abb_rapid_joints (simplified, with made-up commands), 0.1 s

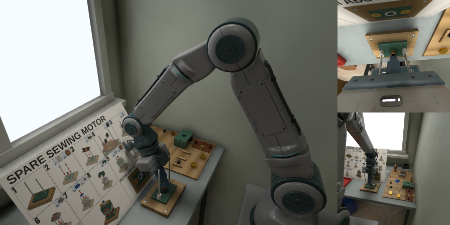R joints -4 26 -1 116 3 63 3, 411 29 65, -42 1 -91, -3 -100 0, 0. Torso joints 446. Base. Camera 173 511 626, 37 -79 -48, -90 -43 1
MoveAbsJ [-3.9,26.1,-0.6,116.1,2.5,62.7,3.3], v10, fine, tool0;
g_MoveTo 0.0;
Set_torso [446.3];
Set_base [0.0,0.0,0.0];

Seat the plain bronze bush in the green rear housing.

MoveAbsJ [-3.9,26.8,-0.6,116.3,2.6,61.8,3.2], v30, fine, tool0;
g_MoveTo 0.4;
